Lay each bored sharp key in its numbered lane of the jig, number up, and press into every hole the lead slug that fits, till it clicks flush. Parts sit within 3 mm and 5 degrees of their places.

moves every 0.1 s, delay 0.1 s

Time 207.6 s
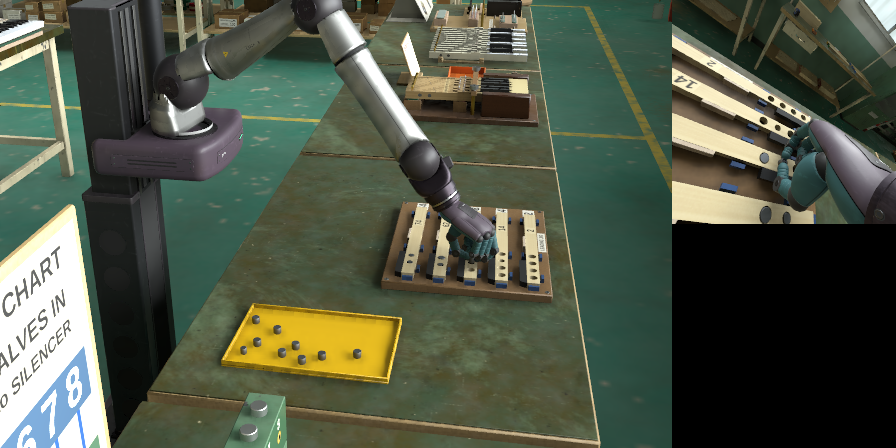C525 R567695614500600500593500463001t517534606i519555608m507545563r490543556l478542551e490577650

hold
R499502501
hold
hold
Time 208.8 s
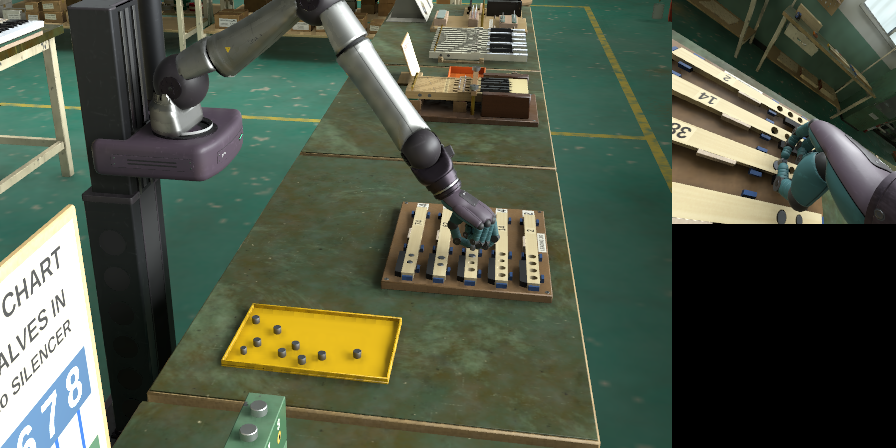C525 R569692623500600500593500463001t517534606i520555608m507545562r490543556l478542551e490574657

R504500531
R503502527
R502506519
R500509510
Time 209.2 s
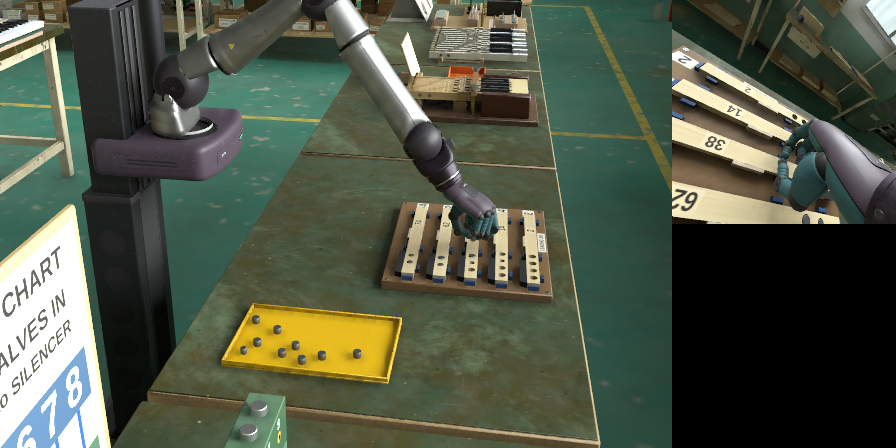C525 R570692633500600500593500463001t517534606i520555608m507545562r490543556l478542551e491574665

hold
hold
R499500500
hold
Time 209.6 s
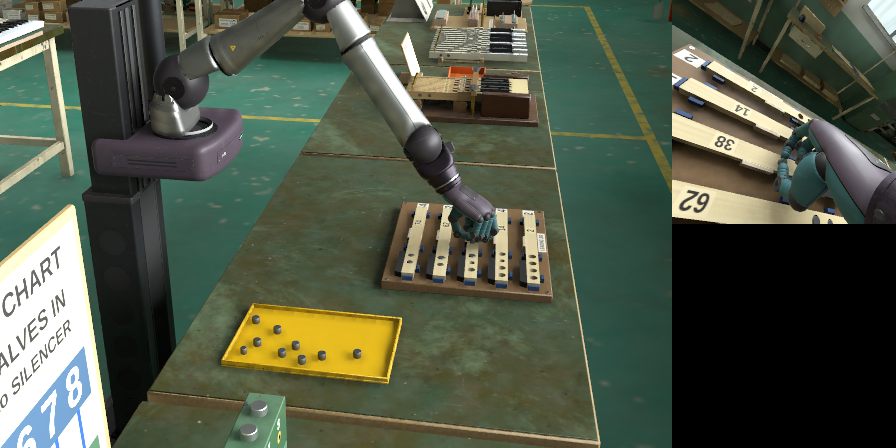C525 R570695635500600500593500463001t517534606i520555608m507545562r490543556l478542551e492575666

hold
Rt501502499i500496498
Rt499500500i500499500
Rt500498500i500502500
Rt500495502i500504500
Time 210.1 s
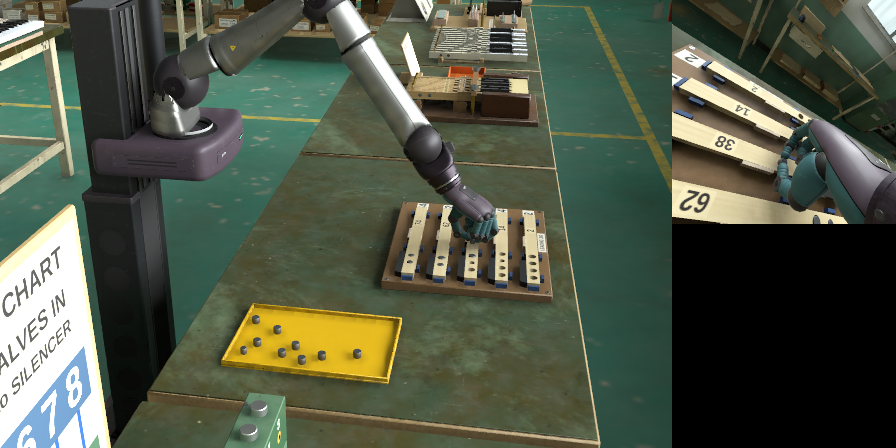C525 R570695635500600500593500463002t517534606i519556609m507545562r490543556l478542551e492575665

Rt500490501i499512499m500499503r500499502l500499501
Ri498511499m500499506r500500504l501497503
Rt500498499i498507500r500499504l501498505
Ri499501500m499500506r500497504
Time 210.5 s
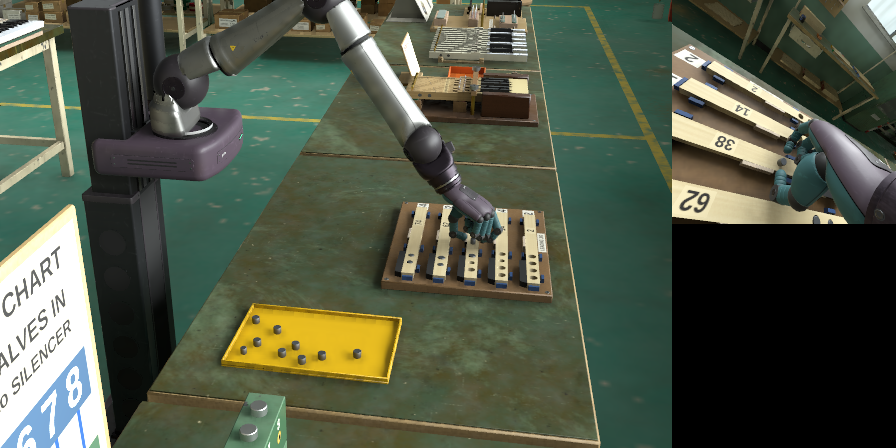C525 R570695635500600500593500463016t517524607i518567608m507544567r490542559l478540553e492575665

Rm499500505r500498504l500500502
R499499499m500499505r500498504l500500503
R499497500r500500502
R499494500r500500502l500500503
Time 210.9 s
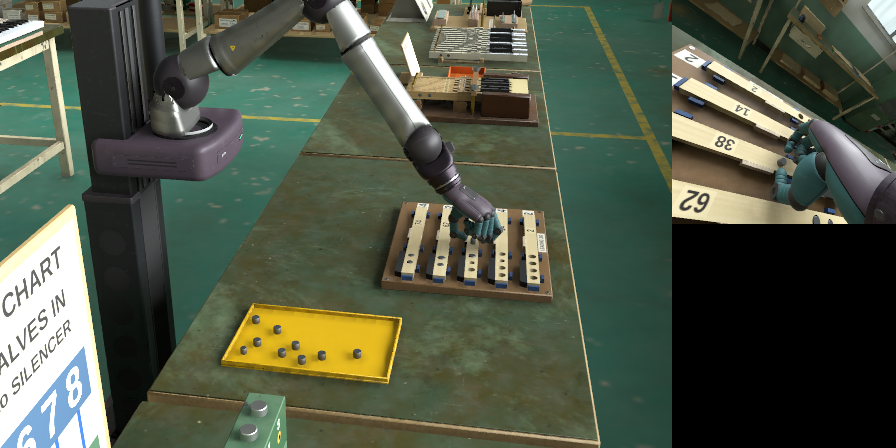C525 R570695635500600500593500463014t517527607i518567608m506544573r490540564l478539557e492575665

R499493500m500500501
Rr500500502l501500501
Rl501500501
hold
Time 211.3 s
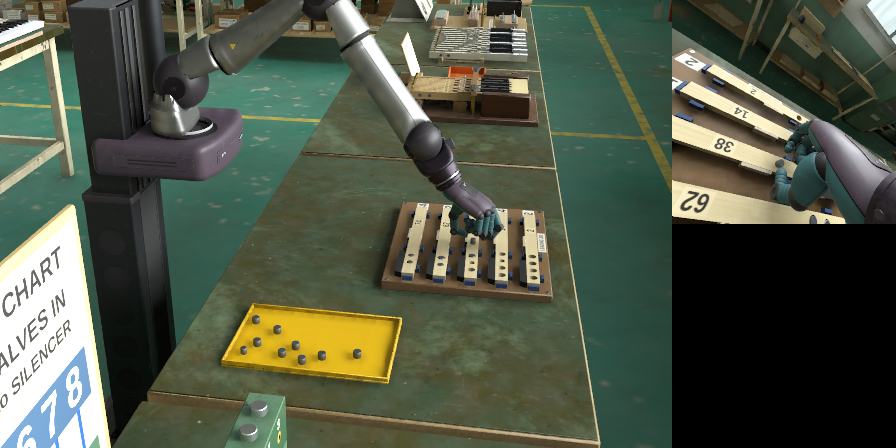C525 R570693635500600500593500463013t517527607i518567608m506543574r490540566l479539559e492574667

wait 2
R499503501t500505500i500495500
R499506501
R499506501i500495500
Ri501495500
Ri501495500
